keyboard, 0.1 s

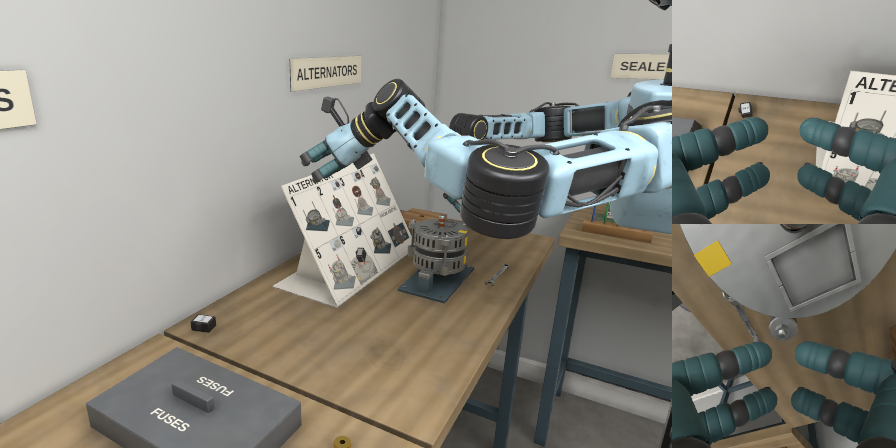R 336 404 1190, 13 99 9, -55 -1 83, 13, tips 19 -15 109, 19 14 109, -19 13 108, -19 -13 108. L -51 234 938, -71 61 34, 43 0 90, 18, tips 19 17 109, 19 -17 109, -19 -18 109, -19 17 108. Base. Camera 565, 0 34 94, 100 0 0

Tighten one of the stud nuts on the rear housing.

R> a10 r7 q8 j3 x1 L> x1
